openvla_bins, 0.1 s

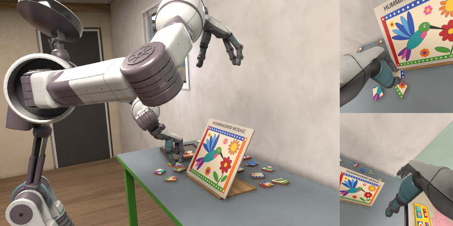R 178 -189 1037, 7 98 16, 97 -10 23, 119, tips 21 -14 152, 30 130 154, 6 130 155. L 29 228 1341, 15 99 5, -74 14 -66, 8, tips 21 -41 153, 23 -83 155, 9 -56 78. Base. Camera 538, -6 -99 -16

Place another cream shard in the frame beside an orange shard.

128 128 128 128 128 128 255 128 128 128 128 128 128 128 128 128 122 125 147 126 106 124 0 128 128 128 128 128 128 128 128 128 128 128 128
